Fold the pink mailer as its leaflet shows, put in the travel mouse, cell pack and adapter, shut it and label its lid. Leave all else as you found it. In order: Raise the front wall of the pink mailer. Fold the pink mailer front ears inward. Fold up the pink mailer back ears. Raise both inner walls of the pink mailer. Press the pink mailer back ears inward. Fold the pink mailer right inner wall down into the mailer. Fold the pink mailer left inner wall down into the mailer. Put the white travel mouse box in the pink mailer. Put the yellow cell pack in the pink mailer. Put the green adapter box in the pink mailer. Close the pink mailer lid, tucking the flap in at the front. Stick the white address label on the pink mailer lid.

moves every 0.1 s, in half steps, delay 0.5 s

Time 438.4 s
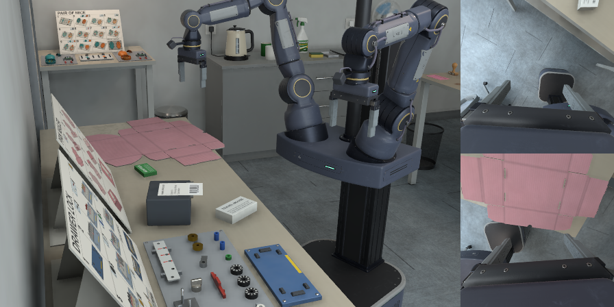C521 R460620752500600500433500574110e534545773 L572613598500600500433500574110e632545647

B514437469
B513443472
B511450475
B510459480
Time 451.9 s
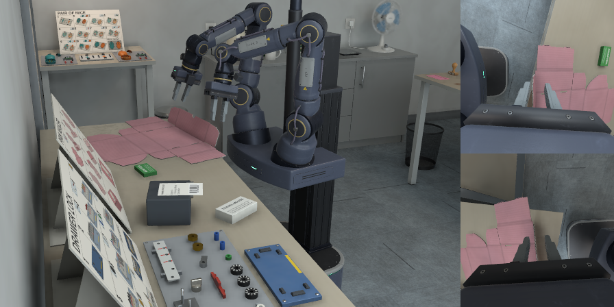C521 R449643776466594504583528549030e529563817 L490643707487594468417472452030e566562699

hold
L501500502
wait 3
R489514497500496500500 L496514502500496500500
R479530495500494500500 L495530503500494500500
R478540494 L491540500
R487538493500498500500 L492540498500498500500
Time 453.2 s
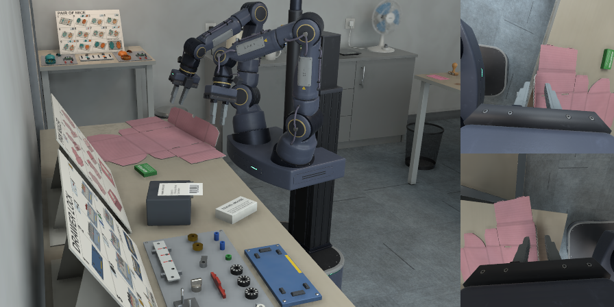C521 R446647776466594503581527551030e525563818 L489647707489594468418473449030e564562701

R502498499
R502498499500500500470 L502498499500500500470
hold
hold
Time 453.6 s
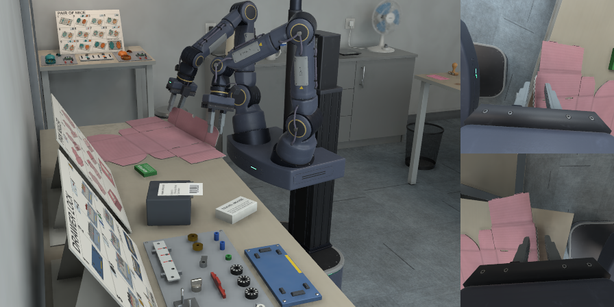C521 R444655774466594503581527552030e514563820 L487655706489594468419473448030e559562703

hold
hold
hold
hold
hold
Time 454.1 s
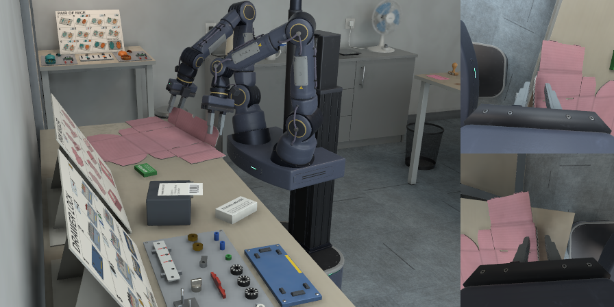C521 R444655774466594503581527551030e513563821 L487655706489594468419473448030e558562703

R496500497505480502500 L495498498496518497500
R489498492510460506500 L487496493490540494500
R484496484516438509500 L477494492485564490500
R482494476520422512500 L469492494482578487500
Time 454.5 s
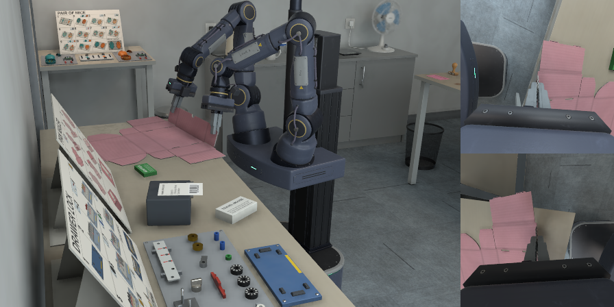C521 R444655774466594503581528551002e513563821 L487655706489594468419472448003e558562703

R484494467523412513500 L465492499481588486500
R489494463524406514500 L462492505478594485500
R494494460522406515500 L464494513478596485500
R501496456524402514500 L463496520476598486500
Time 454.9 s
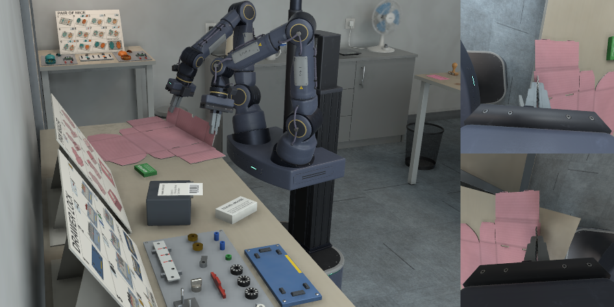C521 R442654773463593501570527566002e513563821 L485654705485593466410473465002e558562703

R508496457524404514500 L466498525478598485500
R516498459522406515500 L471500530478596485500
R523500462522406515500 L478502535479596486500
R528502464522404515500 L483504536479596486500
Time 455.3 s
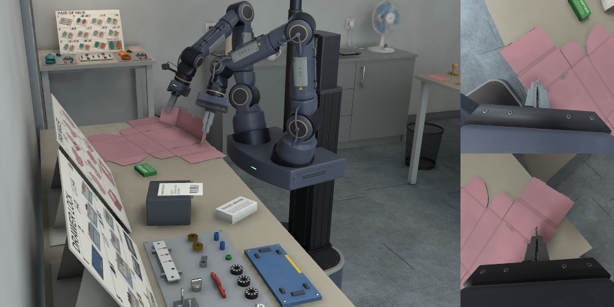C521 R438652765457589488507517598002e511564824 L476652705471589465408484535002e557562701

R533504468522408515500 L489506538479594486500
R535506476521414514500 L495506537479588486500
R533506482518420513500 L500508534480580488500
R530506488517432511500 L503508530484566491500
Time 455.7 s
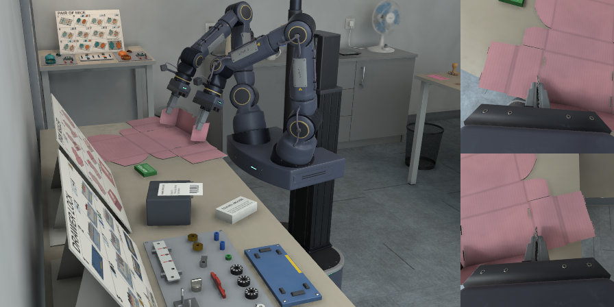C521 R440651759460588476450501587002e510564825 L470651710461588473442499582002e557562699

R523506492512450509500 L504506520489548492500
R513504495507474505500 L504504511494526497500
R502502499500506500500 L499502498501494502500
R489500501493532495520 L495498487508468507520
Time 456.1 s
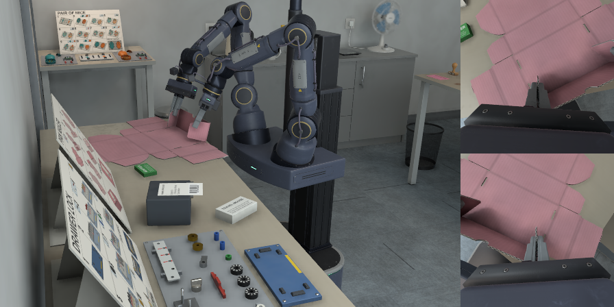C521 R447652753471589466407483533002e509565826 L469652718457590488510518598002e556563696

R482498505489552492500 L495498478514446508500
R480496509486562492500 L497496474515438510500
R480486513485564490500 L503486473515436510500
R486472517486558492523e532494492 L511472478515442510522
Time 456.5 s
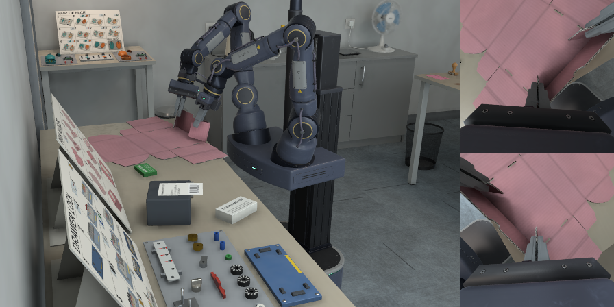C521 R449653752476590465403478511002e508565827 L469653721458590493532522592002e556564694

R499456514491534496500 L514456492508464507500
R514450517499512498527 L523450504503488501527
R537472539517480498500 L553472517498520483500
R552502562533460493500 L580502522493540467500
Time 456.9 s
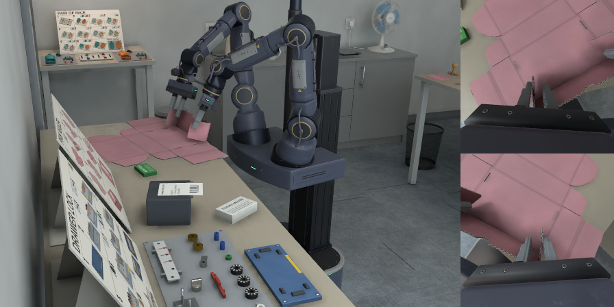C521 R445652753468589467413486547022e508565826 L468652716457589485495514599022e556563696

R546514555527464492500 L569514517494536472500
R523508529513482495500 L535508506497520486500
L512504500
R501502502503498501500
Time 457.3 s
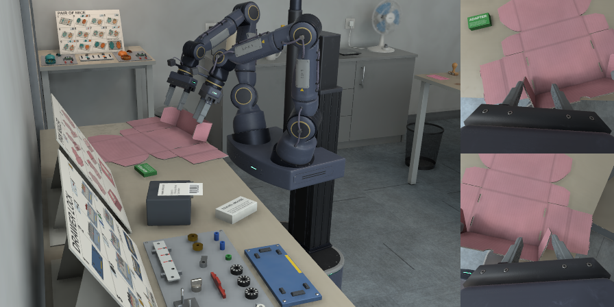C521 R447644758466590472421489560063e520564825 L474644716460590482479510597063e563563695

hold
hold
R493526492500498500500 L496526497500496500500
R485554485500494500491 L491554496500494500491
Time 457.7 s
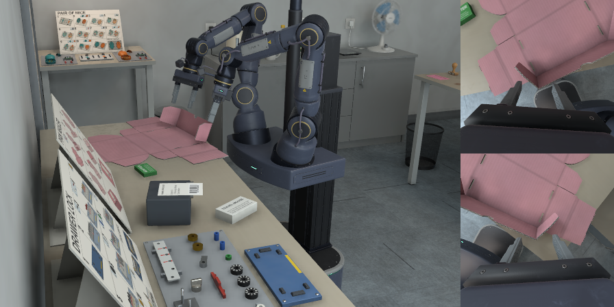C521 R453646766474594478412486545063e524565826 L483646718469594486498514599063e566563694

R480568481 L482568492
R480556479500498500482 L475564488499498498482
R489530483 L480536493
R493510488501496502473 L487510498498504501483
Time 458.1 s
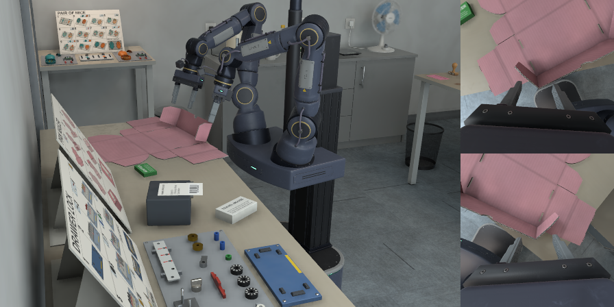C521 R452646766473594479412485544063e524565826 L483646718469594486498514599063e566563694

R498498488505478504500 L489496501495522498500
R501496486508458507473 L489494504490542494490
R503496485511450508500 L488498507489550492500
R511498478511450508488 L485498518490550494488
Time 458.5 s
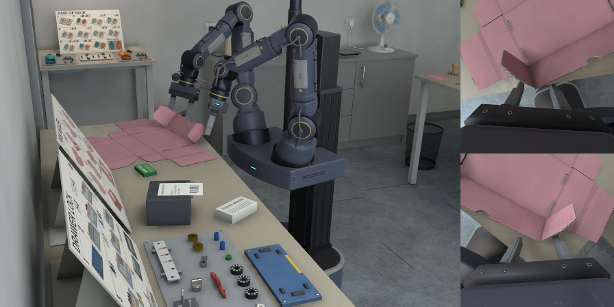C521 R448658762475594479410485542063e510564826 L479658716471594485495515599047e558563696

R514498476508452507500 L484498525493548495500
R521498468505452504485 L480498534496550497485
R524498464504450503500 L476498540499552498500
R529498457501448502483 L474498548500552500483
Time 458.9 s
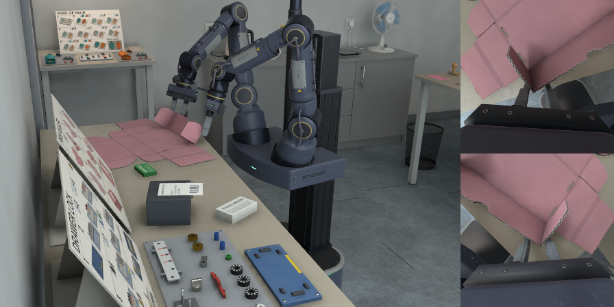C521 R447659760475594479405481524030e505565826 L477659715471595484513520597030e555563696

R502500499497506499500 L501500502501494502500
hold
R507502496492512493504 L503504505509488504500
R507502492
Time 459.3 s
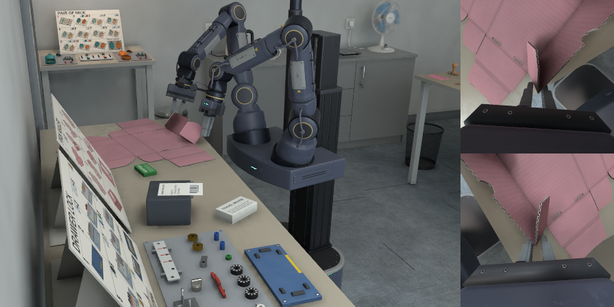C521 R446659762475595483404473492016e503565826 L478659713475595482544528586016e553564694

R502500499498498496500
hold
hold
hold
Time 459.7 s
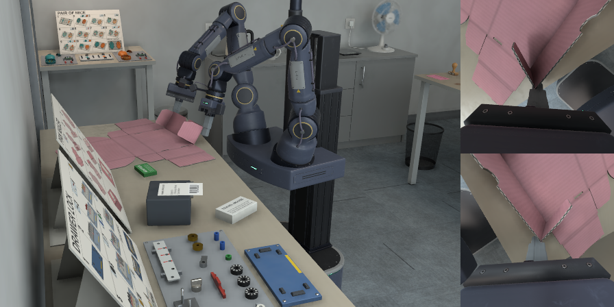C521 R445658762473595485404472496000e503565826 L478659712476595479540529587000e553564695

hold
R501500511500500500483 L513492502
R500498521500498500493 L523484504500500500510
R499498523501490502500 L524466507498504501508
